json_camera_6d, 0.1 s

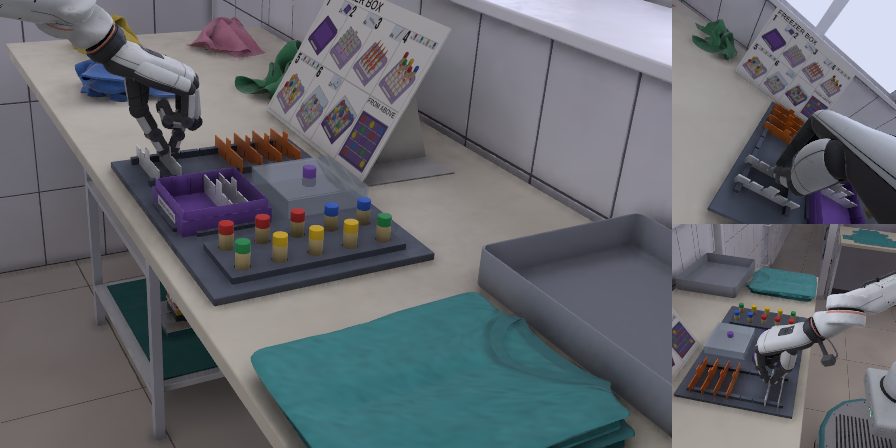R -280 -135 1479, 2 88 47, 91 -21 35, 0, tips 22 57 176, 23 75 178, 9 62 102, -14 57 91, -30 56 82. Base. Camera 1460, 5 -90 -43
{"arm": {"position": [-0.280, -0.135, 1.479], "rotation": [-0.410, -0.424, 0.808, 0.912, -0.213, 0.351], "gripper": 0.000, "thumb": [0.022, 0.057, 0.176], "index": [0.023, 0.075, 0.178], "middle": [0.009, 0.062, 0.102], "ring": [-0.014, 0.057, 0.091], "little": [-0.030, 0.056, 0.082]}, "base": [0.000, 0.000, 0.000]}

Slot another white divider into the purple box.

{"arm": {"position": [-0.277, -0.157, 1.464], "rotation": [-0.410, -0.420, 0.810, 0.912, -0.213, 0.351], "gripper": 0.000, "thumb": [0.022, 0.068, 0.173], "index": [0.025, 0.065, 0.174], "middle": [0.009, 0.062, 0.098], "ring": [-0.014, 0.057, 0.087], "little": [-0.029, 0.057, 0.078]}, "base": [0.000, 0.000, 0.000]}
